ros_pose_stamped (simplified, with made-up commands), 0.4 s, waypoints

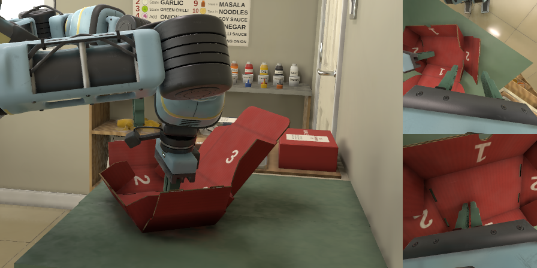R 468 1 830, -2 23 -97, -4 97 23, 6. L 458 227 953, -1 -29 -96, 16 94 -29, 55. Base. Camera 160 -1016 1192, 33 92 -20, 94 -33 4
right_pose: {position: {x: 0.4685, y: 0.0012, z: 0.8303}, orientation: {x: 0.021, y: -0.993, z: -0.115, w: 0.008}}
right_gripper: {position: 0.0060}
left_pose: {position: {x: 0.4577, y: 0.2267, z: 0.9531}, orientation: {x: 0.082, y: 0.986, z: -0.146, w: 0.006}}
left_gripper: {position: 0.0546}
base: {forward: 0.0000, left: 0.0000, turn_left: 0.000}

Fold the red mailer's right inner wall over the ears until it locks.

right_pose: {position: {x: 0.4659, y: -0.0584, z: 0.9166}, orientation: {x: 0.026, y: -0.991, z: -0.130, w: -0.033}}
right_gripper: {position: 0.0258}
left_pose: {position: {x: 0.4586, y: 0.2050, z: 0.9496}, orientation: {x: 0.345, y: 0.935, z: -0.074, w: 0.020}}
left_gripper: {position: 0.0722}
base: {forward: 0.0001, left: -0.0005, turn_left: 0.000}
